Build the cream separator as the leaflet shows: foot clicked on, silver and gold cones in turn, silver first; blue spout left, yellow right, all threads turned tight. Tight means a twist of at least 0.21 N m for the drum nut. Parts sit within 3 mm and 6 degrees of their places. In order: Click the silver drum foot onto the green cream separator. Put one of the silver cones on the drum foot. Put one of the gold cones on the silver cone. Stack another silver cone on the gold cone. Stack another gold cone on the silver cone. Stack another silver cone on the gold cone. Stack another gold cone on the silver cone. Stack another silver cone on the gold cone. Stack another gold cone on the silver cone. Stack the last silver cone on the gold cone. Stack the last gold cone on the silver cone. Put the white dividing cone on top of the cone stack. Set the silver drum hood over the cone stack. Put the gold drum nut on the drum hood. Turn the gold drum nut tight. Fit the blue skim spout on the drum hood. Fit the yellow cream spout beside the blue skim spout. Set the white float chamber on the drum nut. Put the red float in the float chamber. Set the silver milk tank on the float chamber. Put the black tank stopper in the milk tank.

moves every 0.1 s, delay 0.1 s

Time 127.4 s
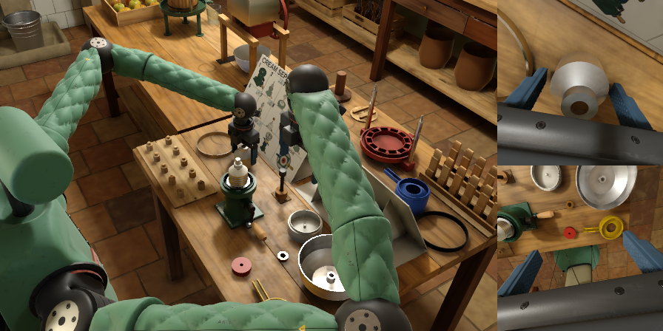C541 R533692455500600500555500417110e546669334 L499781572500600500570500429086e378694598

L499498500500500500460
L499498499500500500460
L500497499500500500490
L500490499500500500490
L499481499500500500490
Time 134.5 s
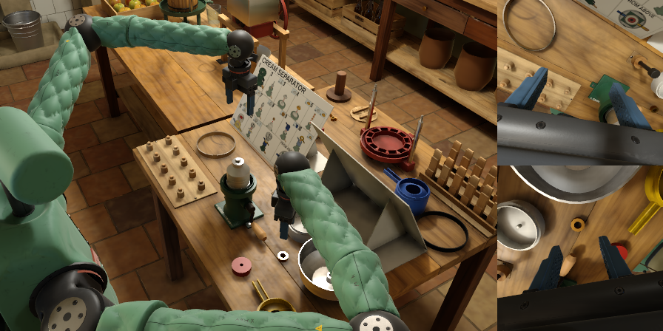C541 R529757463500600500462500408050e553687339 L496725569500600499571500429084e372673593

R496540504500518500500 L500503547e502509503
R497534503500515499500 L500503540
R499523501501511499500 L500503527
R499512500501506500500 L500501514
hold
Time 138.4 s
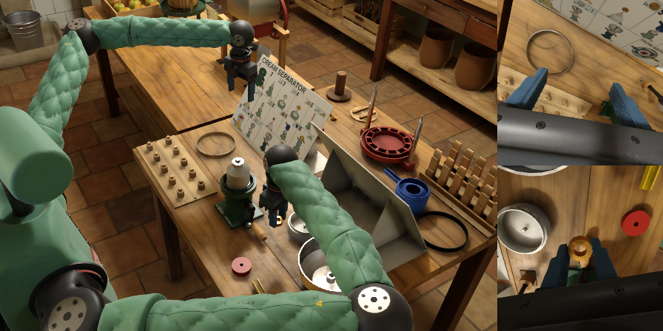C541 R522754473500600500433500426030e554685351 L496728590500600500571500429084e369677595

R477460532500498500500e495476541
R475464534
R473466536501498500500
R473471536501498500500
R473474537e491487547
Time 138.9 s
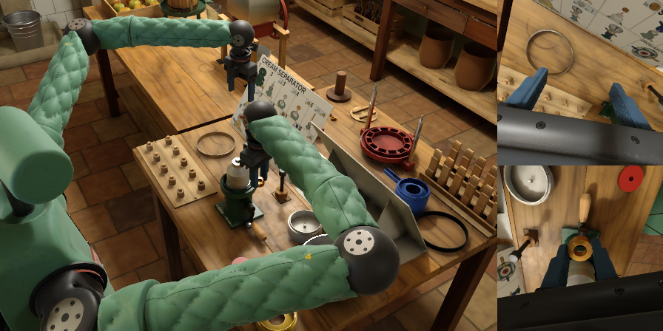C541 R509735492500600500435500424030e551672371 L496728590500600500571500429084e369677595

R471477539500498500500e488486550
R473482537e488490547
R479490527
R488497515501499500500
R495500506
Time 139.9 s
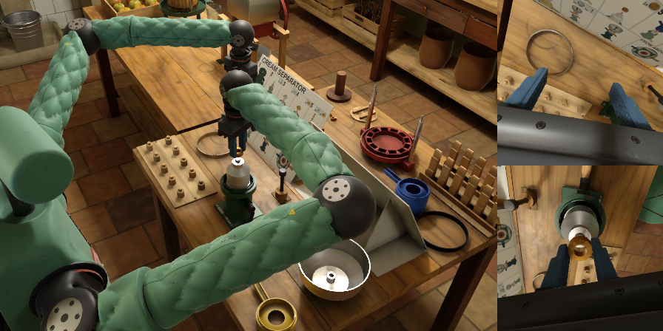C541 R495727511500600500438500422030e544665395 L496727590500600500571500429084e369677595

R500507499
R500509498
R499508498
R499506499
R500504499
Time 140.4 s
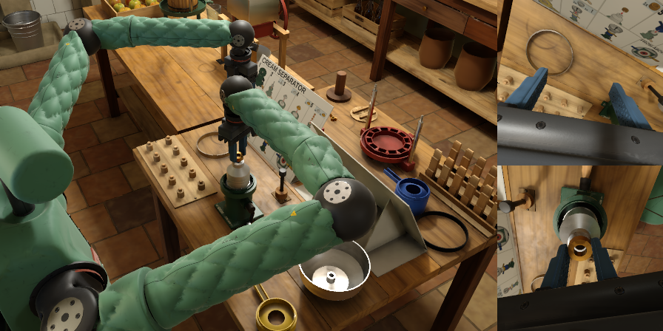C541 R495731511500600500438500422030e545667396 L496728590500600500571500429084e369677595

R500502499
hold
hold
R500501499500523500500e497495503
R500501499500547500500
R500501499500555500500e492483502
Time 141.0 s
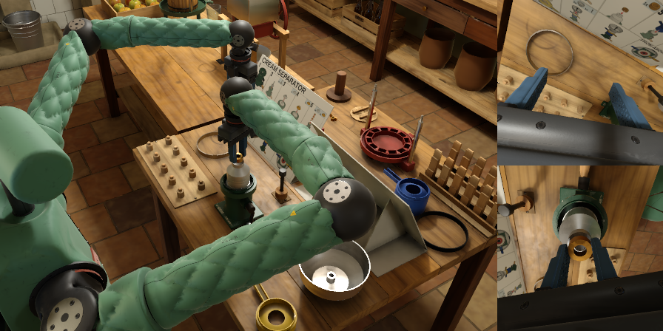C541 R495732512500600500428500431030e545666396 L496728590500600500571500429084e369677595

R500501499500555500500
R500501499500556500500
R500500499500556500500e489481503
R500500499500557500500
R500500499500555500500
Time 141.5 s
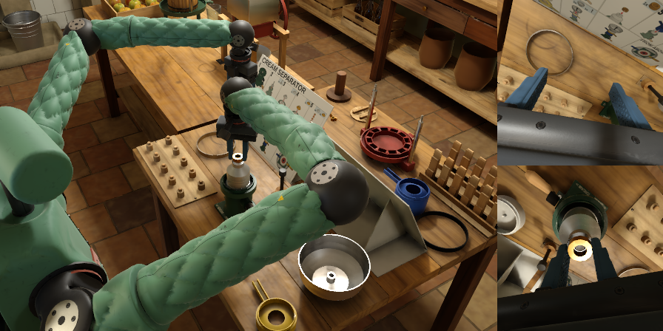C541 R495732512500600500404500528030e539654395 L496728590500600500571500429084e369677595

R500500499500556500500e485478506
R500500499500555499500
R500500499500555499500
R500500499500555500500e481477508
R500500499500556500500
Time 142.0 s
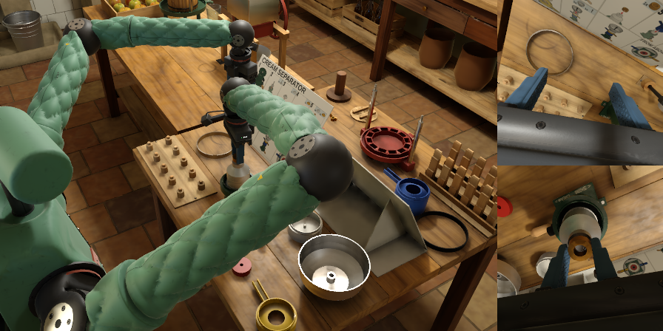C541 R495732512500600500475500597030e530640395 L496727590500600500571500429084e369677595

R500500499500555500500
R500500499500555500500
R500500499499552500500
R500500499499533500500
R500500498500510499500
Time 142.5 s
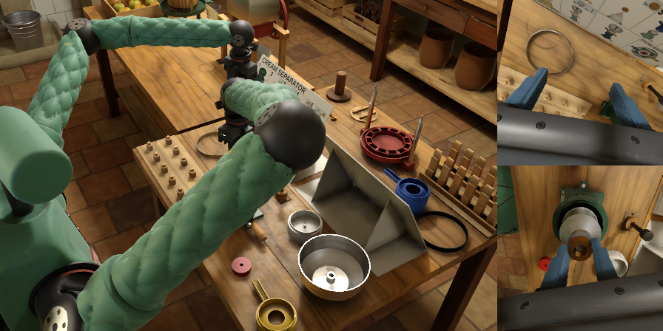C541 R495732512499600500571500571030e516625397 L496727590500600500571500429084e370677595

hold
hold
R500498498500500500500
hold
hold
hold
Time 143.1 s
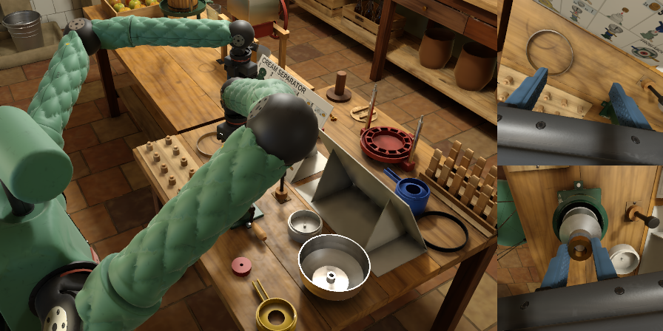C541 R495732512500600500577500563030e515623397 L496727590500600500571500429084e370677595

R500498498500500500500
hold
hold
hold
R500498498500500500510
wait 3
R499499499500499500500
R499499499500484500500
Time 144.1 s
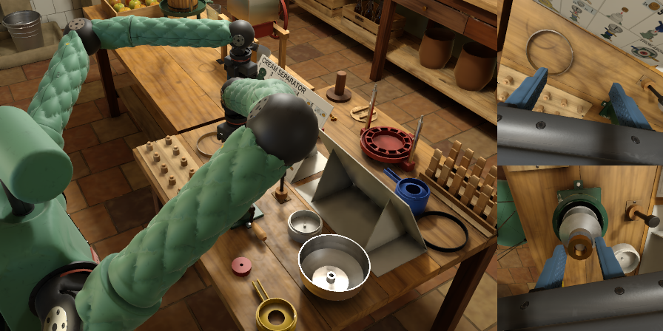C541 R495732511500600500578500563040e515623397 L496727590500600500571500429084e370677595

R500500499500462500500
R501500499500448500500
R500500499500442500500
R499499498500442500500e527534502
R499499498500441500500
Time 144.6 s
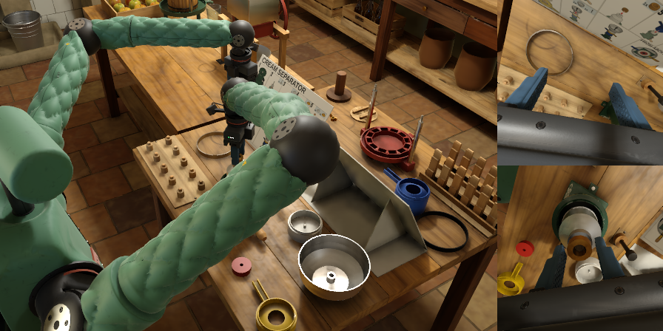C541 R495733512500600500519500598040e526635396 L497728590500600500571500429084e370677595

R499498499501443500500
R499499499501441500500e521534504
R500499499500441500500
R500499499500442500500e517531506
R500499499500443500500
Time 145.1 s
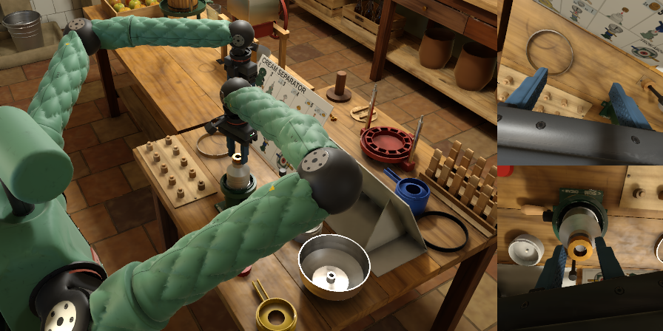C541 R495732512500600500420500560040e537651395 L496727590500600500571500429084e369677595

R499499498500443500500e514529505
R499499498500444500500
R500498499500445500500e511526506
R500499499500445500500
R499499498500445500500e509525506
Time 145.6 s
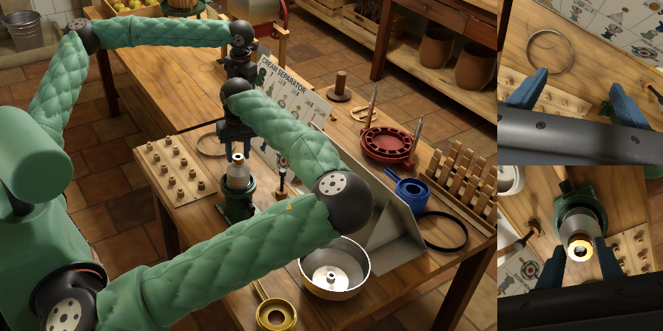C541 R495732512500600500409500458040e544664396 L496727590500600500571500429084e369677595

R499499498500444501500
R500499499500445500500e507524507
R500499499500444500500
R499498499500444500500e506522507
R499499498500446500500
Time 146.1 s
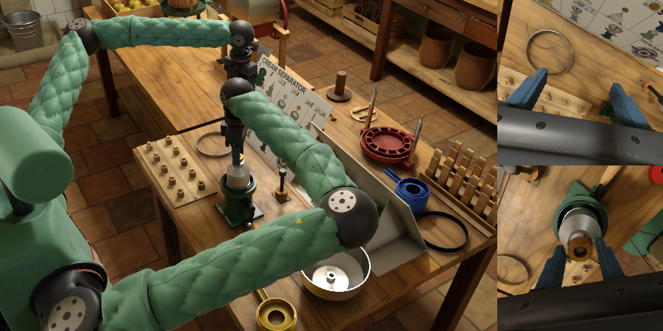C541 R495733512500600500492500400040e548675397 L496727590500600500571500429084e369677595

R499499498500445500500e505521506
R500499499500444500500
R500498499500443500500e504520506
R500499499500444500500
R500499499500445500500e503519506
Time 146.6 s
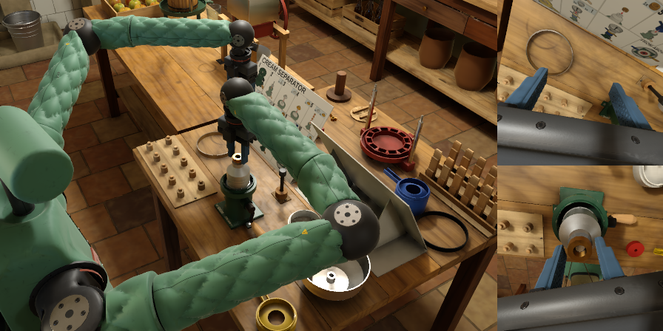C541 R495733511500600500583500444040e550684398 L496727590500600500571500429084e369677595

R499499498500446500500
R499498498500462500500
R500499499500485500500
hold
hold
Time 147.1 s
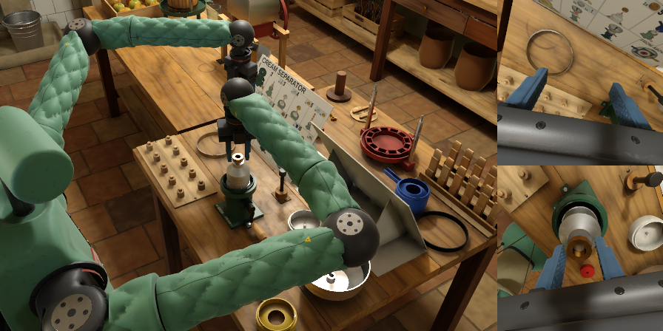C541 R495733511500600500599500516040e552691400 L496727590500600500571500429084e369677595

R499499498500500500460
hold
hold
R500498499
hold
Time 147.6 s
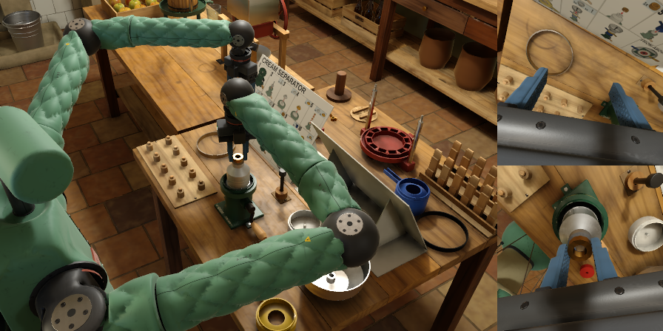C541 R495733511500600500599500517030e552691400 L496727590500600500571500429084e369677595

R500498499500516500500e499497502
R500498499500539500500
R500498499500553499500
R500498499500556499500e497487500
R500498499500555500500
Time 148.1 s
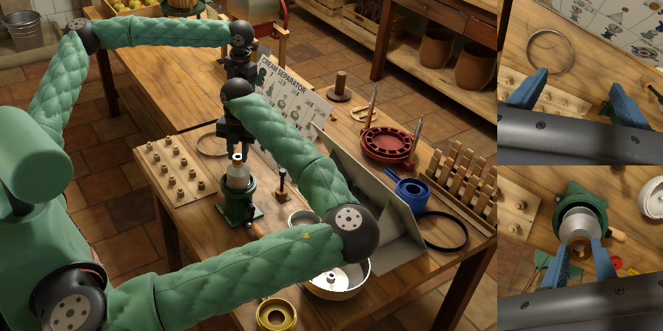C541 R495733511500600500591500459030e551687399 L496727590500600500571500429084e369677595

R500498499500555500500e496486500
R501498499500556499500
R501498499500556500500
R501498499500555500500e495486501
R501498498500555499500
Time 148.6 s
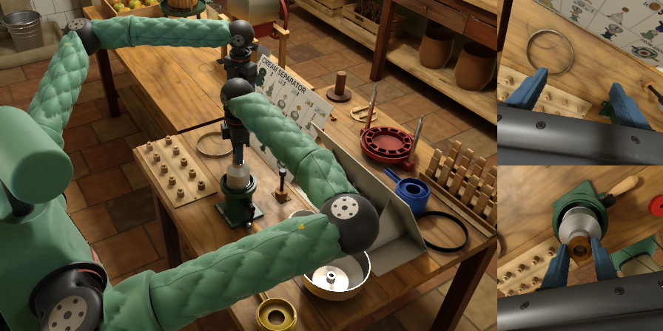C541 R495733512499600500511500401030e549678397 L496727590500600500571500429084e369677595

R500498498500556500500
R500498498500556500500e493483502
R500498498499556500500
R500498498499554500500
R500498498499555500500e491481504
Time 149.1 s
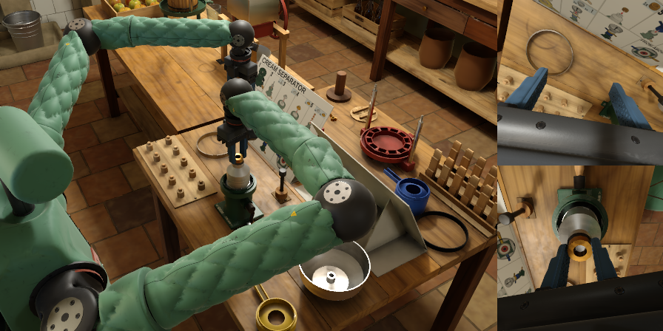C541 R495733512500600500419500441030e545668396 L496727590500600500571500429084e369677595

R500498498499555500500
R500498498499554500500
R500498498499556500500e489481504
R500498498500555500500
R500498498500555500500e487479505
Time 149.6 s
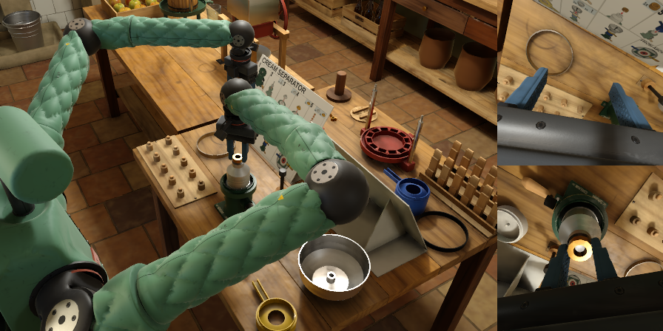C541 R495733512500600500408500540030e540655395 L496728590500600500571500429084e369677595

R500498498500555500500
R500498498500556500500
R500498498500556500500e482478507
R500498498500555500500
R499498498500555500500
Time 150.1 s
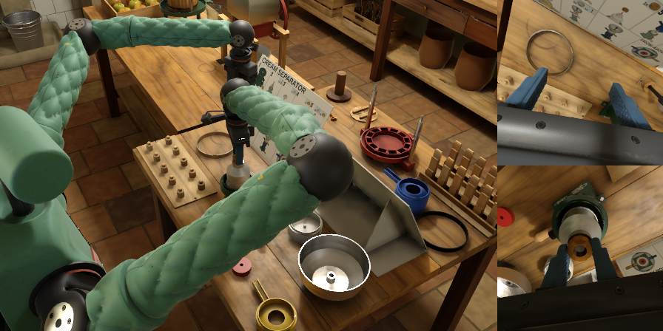C541 R495733512500600500488500599030e531642395 L496728590500600500571500429084e369677595

R499498499500555500500e478475510
R500498499500555500500
R499498499500554500500
R500498499500538500500
R500498499500516500500
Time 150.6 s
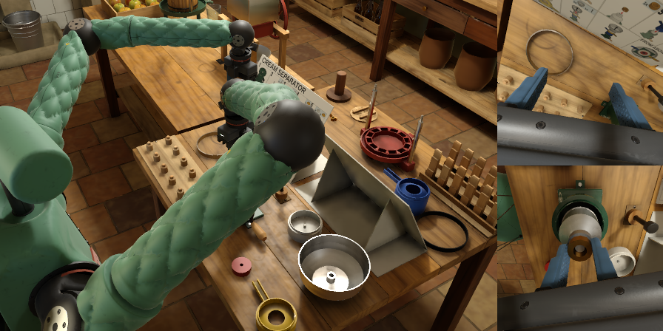C541 R495733511500600500578500563030e518626397 L496727590500600500571500429084e369677595

hold
hold
R500498499500500500510
hold
hold
hold
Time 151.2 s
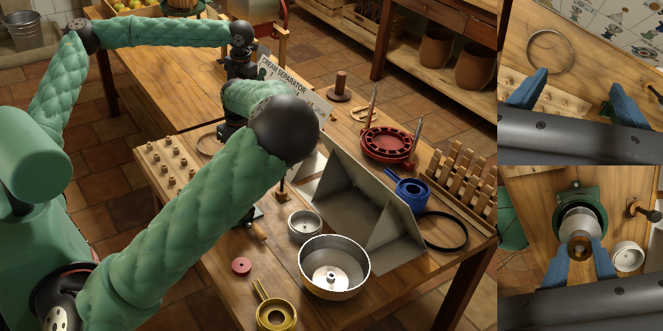C541 R495733511500600500582500557036e515624398 L496727590500600500571500429084e370677595

R499498498500499500500
R499498498500482500500
R499498499500458500500
R501499499500445500500e531534501
R501500498500442500500
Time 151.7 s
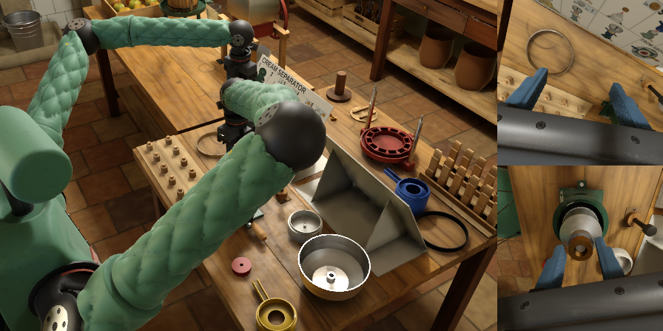C541 R495733512500600500561500579040e520629397 L496727590500600500571500429084e370677595

R500499498500442500500
R499499499500441500500e524534503
R499498499501443500500
R499499499500441500500
R500499498500442500500e519532505
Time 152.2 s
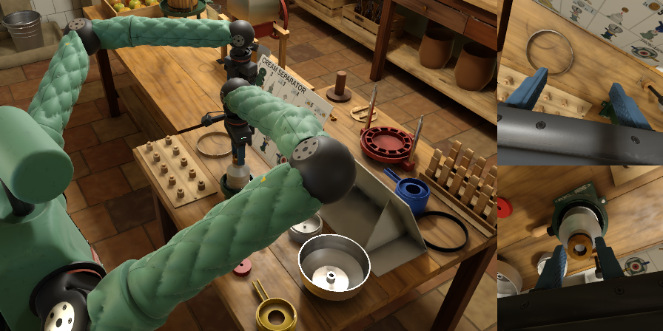C541 R495733512500600500457500590040e533645395 L496727590500600500571500429084e369677595

R500499499500442501500
R499499499500443500500e515530505
R499499498500443500500
R499498498500445500500e512527505
R500499499500445500500
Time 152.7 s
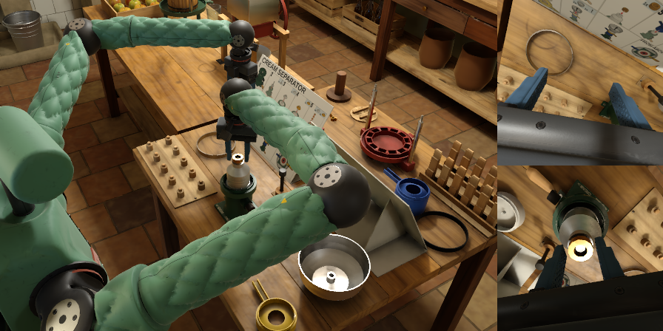C541 R495733511500600500400500503040e542660395 L496728590500600500571500429084e369677595

R500499499500445500500e510526506
R500499499500444501500
R499499499500445501500e508523505
R499499499500445500500
R499498498500445500500
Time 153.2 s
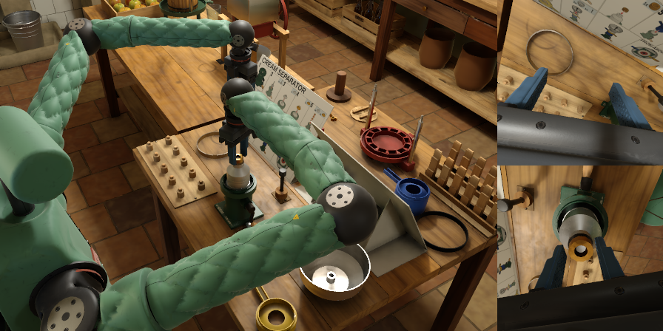C541 R495733512500600500448500414040e547671396 L496728590500600500571500429084e369677595

R499499498501443500500e506523506
R500499498500444500500
R500498499500445500500
R500499499500445500500e504521507
R500499499500444500500
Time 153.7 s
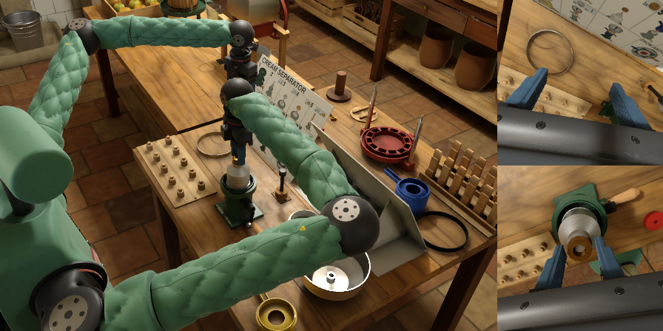C541 R495733512500600500548500412040e550681398 L496727590500600500571500429084e369677595

R499499498500444500500e503519507
R499499499500443500500
R500499499500448500500
R500499499500467500500e501511505
R500499498500488500500
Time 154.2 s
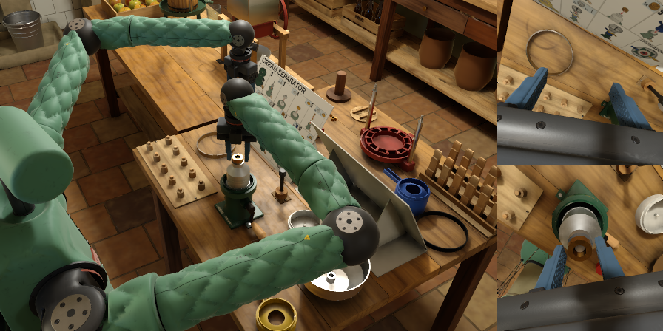C541 R495733512500600500600500498040e551690400 L496727590500600500571500429084e369677595

hold
hold
R499498499500500500460
hold
hold
